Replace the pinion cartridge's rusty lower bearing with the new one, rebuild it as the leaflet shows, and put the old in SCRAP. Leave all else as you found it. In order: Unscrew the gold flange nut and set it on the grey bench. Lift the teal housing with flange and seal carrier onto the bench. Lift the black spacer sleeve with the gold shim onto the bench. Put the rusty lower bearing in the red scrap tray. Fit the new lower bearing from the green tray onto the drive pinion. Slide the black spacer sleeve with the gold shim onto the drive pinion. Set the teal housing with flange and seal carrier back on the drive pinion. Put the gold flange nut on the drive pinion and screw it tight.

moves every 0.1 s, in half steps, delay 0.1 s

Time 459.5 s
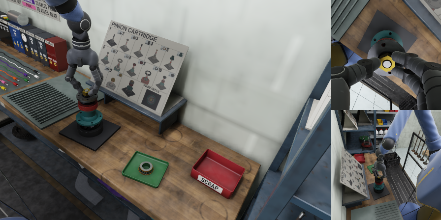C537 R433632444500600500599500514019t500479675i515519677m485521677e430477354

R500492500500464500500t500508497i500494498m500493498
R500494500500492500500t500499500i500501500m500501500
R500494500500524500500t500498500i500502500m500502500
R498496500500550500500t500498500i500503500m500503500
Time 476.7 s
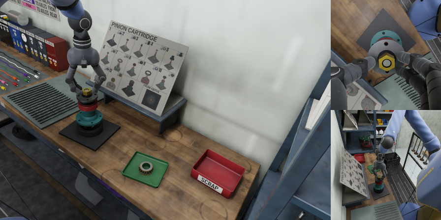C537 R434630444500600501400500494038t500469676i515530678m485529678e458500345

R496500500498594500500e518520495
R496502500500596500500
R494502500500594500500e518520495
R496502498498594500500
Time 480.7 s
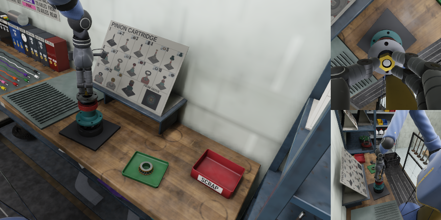C537 R434630444500600500533500406020t500478675i515520677m485521678e443486349

R498498500500404500500
R498498500500404500500
R498498500500404500500e468476505
R498498500502406500500
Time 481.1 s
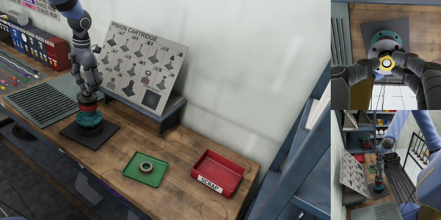C537 R433630444500600500586500449020t500478675i515520677m485521678e437482351

R498498500502406500500
R498498500500406500500e464476508
R498498500500420498500
R498498500500438498500t500518493i500488496m500485495
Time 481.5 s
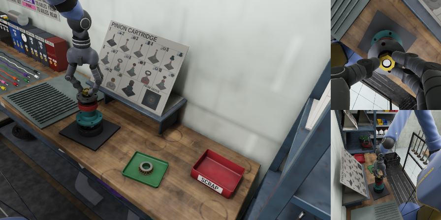C537 R433630444499600500599500515020t500478675i515520677m485521678e430477353

R498498500500466500500t500506498i500496499m500495499
R500498500500494500500t500499500i500501500m500501500
R498498502500524500500t500498500i500502500m500502500
R498498502500548500500t500497500i500503500m500503500
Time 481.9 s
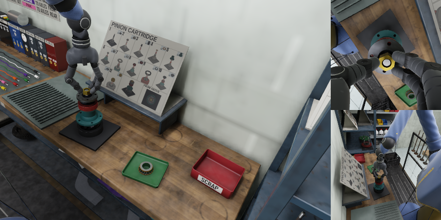C537 R433630444500600500591500541023t500476676i515521678m485522678e427475354

R496500502500572500500t500497499i500504499m500504499e522512491
R496504502498586500500t500494500i500507500m500506500
R496502502498594500500
R496502504500594500500t500497501e531520489
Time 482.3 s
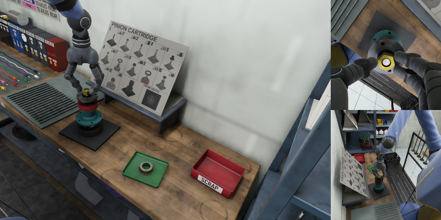C537 R434630444500600500600500495032t500472676i515526677m485527678e432478352

R498502502500594498500
R496502502498594498500
R498502502498596500500e530522491
R498502504500596500500
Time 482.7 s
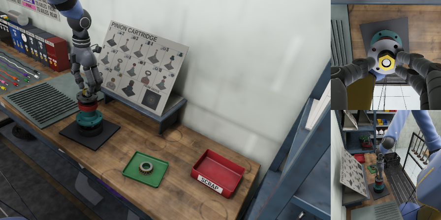C537 R434630444500600500574500433038t500469676i515530678m485529678e439483350

R498502502500594500500
R498502502500594500500e526520491
R500502500498594498500
R498500502498594498500
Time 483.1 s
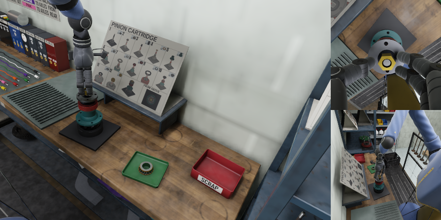C537 R434630444499600500514500401038t500469676i515530678m485529678e445487348

R498500502500594500500e528524491
R498502500500596500500
R498502500500596500500
R498504500498594500500e522522495
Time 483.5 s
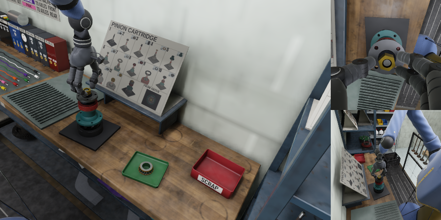C537 R434630444500600500440500420038t500469676i515530678m485529678e453494346

R498502500498594500500
R496502500498594498500
R496502500500594498500e520522495
R498502500500594500500
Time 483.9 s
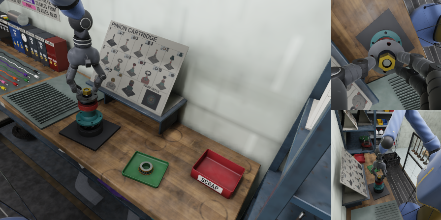C537 R434630444500600500405500468038t500469676i515530678m485529678e456498346

R498500500500594500500e518520495
R498502500498594500500
R496502500498594500500e518520497
R494502500500596500500
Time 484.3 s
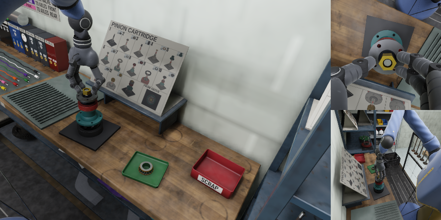C537 R435630443500600500407500536038t500469676i515530678m485529678e460502345

R496500500500594498500e516520495
R496502500498594500500
R496502500498594500500e516520497
R496502500500592500500
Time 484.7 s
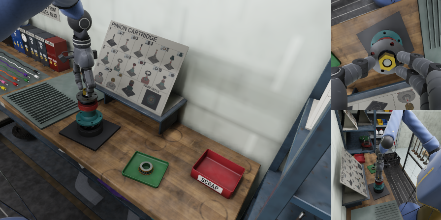C537 R434630443500600500459500591038t500469676i515530678m485529678e465508344

R494502502500580500500
R494502500498562500500t500504500i500497500m500496500e508512500
R496500502498536500500t500512500i500489500m500488500
R496502502500514498500i500489500
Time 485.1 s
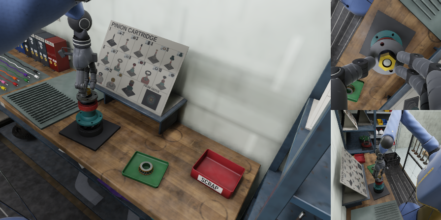C537 R434630443500600500507500600037t500470676i515529678m485529678e467511344

Rt500503499i500498499m500497499
R496502500500500500500t500509496i500494498m500493497
Rt500519491i500487494m500485493
Rt500524489i500482493m500481492
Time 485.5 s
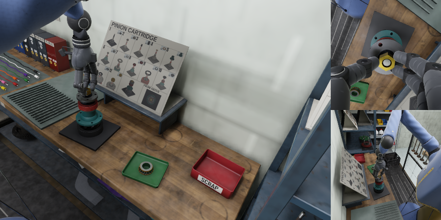C537 R434630443500600500514500599024t500477676i515523678m485523678e467511344

hold
Rt500524490i500482494m500480493
hold
R496500500
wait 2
R496500502500478500500
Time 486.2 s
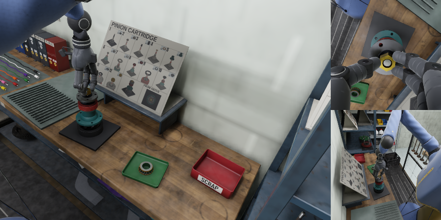C537 R434630443500600500514500599020t500479675i515521677m485522678e467512344

R496500502500452500500
R496500500500428500500e486478499
R496500502500414500500
R496500502500406500500
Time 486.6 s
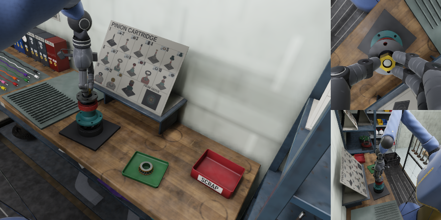C537 R434630443500600500468500595020t500479675i515521677m485522678e465508344

R496500502500404500500e480476499
R496500502500404500500
R496500502500404500500e478474501
R496500502500406500500
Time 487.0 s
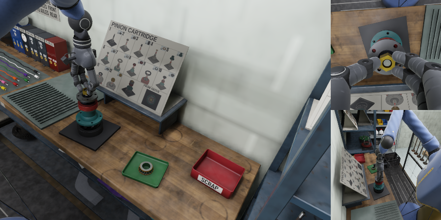C537 R434630443500600500420500559020t500479676i515521677m485522678e462505345

R496500502500406500500e480474501
R496500502500404500500
R496500502500404500500e480474501
R496500500502406500500
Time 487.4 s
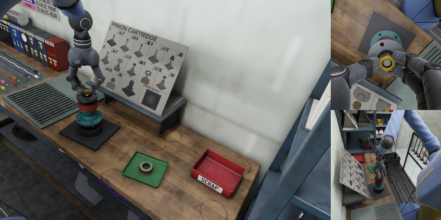C537 R434630444500600500400500495020t500479676i515521677m485521678e458500346

R494500500502406500500e478474499
R496500500500404500500
R496500502500404500500
R496500500500406500500e474476503
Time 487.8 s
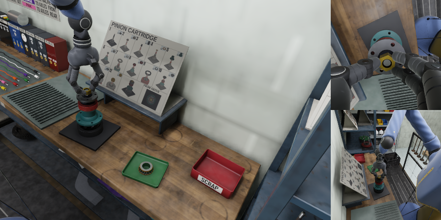C537 R434630444500600500426500432020t500479676i515521677m485521678e453495347

R496498500500406500500
R494498500500406500500e470474503
R496498500500406500500
R496498500500406500500e472474505
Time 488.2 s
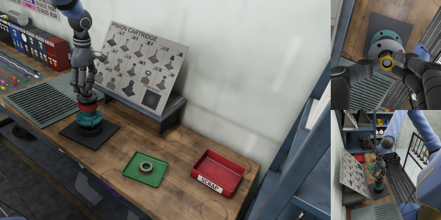C537 R434630444500600500485500401020t500479676i515521677m485521678e448490348

R496498500500404500500
R496498500500404500500e470474503
R496498498500406500500
R496498498500406500500e468474503
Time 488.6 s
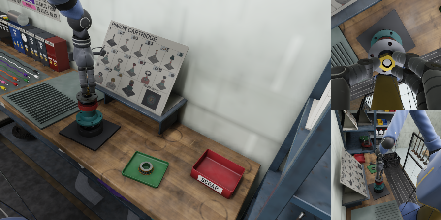C537 R433630444500600500552500415020t500479676i515521677m485521678e442485349

R496498498500406500500
R496498498500406500500
R498498498502408500500e468478503
R498498500500422500500
